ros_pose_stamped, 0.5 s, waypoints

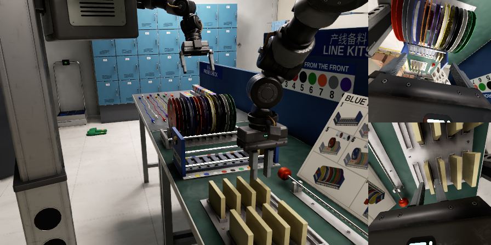R 368 -333 88, 1 0 -100, -97 24 -1, 25. L 523 215 293, -12 -48 -87, 97 -24 0, 110. Base. Camera -99 -819 413, 45 85 -28, 88 -47 -3
right_pose: {position: {x: 0.3678, y: -0.3329, z: 0.0881}, orientation: {x: -0.617, y: 0.787, z: -0.002, w: 0.003}}
right_gripper: {position: 0.0252}
left_pose: {position: {x: 0.5230, y: 0.2147, z: 0.2928}, orientation: {x: 0.761, y: 0.596, z: -0.203, w: 0.159}}
left_gripper: {position: 0.1100}
base: {forward: 0.0000, left: 0.0000, turn_left: 0.000}

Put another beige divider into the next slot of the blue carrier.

right_pose: {position: {x: 0.3690, y: -0.3322, z: 0.0557}, orientation: {x: -0.617, y: 0.787, z: 0.002, w: 0.002}}
left_pose: {position: {x: 0.5234, y: 0.2158, z: 0.2924}, orientation: {x: 0.761, y: 0.596, z: -0.203, w: 0.159}}
